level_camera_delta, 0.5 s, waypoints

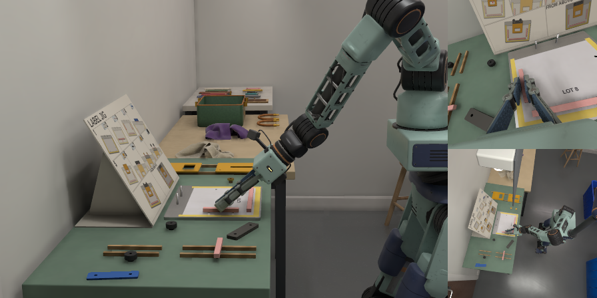R -10 477 1456, -76 65 6, 8 0 100, 11. Base. Camera 514, 0 23 97, 100 2 0

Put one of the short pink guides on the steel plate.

R500504500500500500489 B500500500
